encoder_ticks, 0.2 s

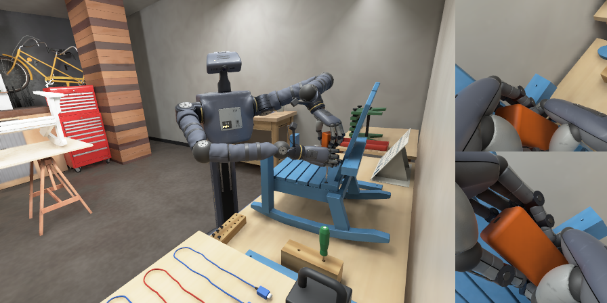R joints 68 2 -83 74 53 -11 96, 541 286 354, -27 93 -24, 96 28 0, 0, tips 21 43 120, 23 59 119, 3 57 126, -13 82 121, -28 83 109. L joints 122 52 -116 113 71 -71 76, 554 242 400, 1 1 -100, -98 -21 -1, 36, tips 4 -21 123, 23 -69 125, 6 -76 126, -13 -73 122, -27 -69 109. Torso joints 719. Base. Camera 1236 -391 664, -91 29 -30, 33 94 -7
2820,2069,1101,2891,2646,1926,3146,0,21,43,120,23,59,119,3,57,126,-13,82,121,-28,83,109,3436,2644,729,3338,2854,1237,2914,36,4,-21,123,23,-69,125,6,-76,126,-13,-73,122,-27,-69,109,719,0,0,2048

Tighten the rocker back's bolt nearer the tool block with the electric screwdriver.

2788,2072,1145,2907,2599,1891,3152,0,22,67,107,22,45,114,4,47,123,-13,81,121,-27,82,109,3436,2650,729,3340,2854,1239,2897,21,12,-50,115,21,-55,121,5,-63,123,-12,-69,121,-27,-69,109,719,0,0,2048
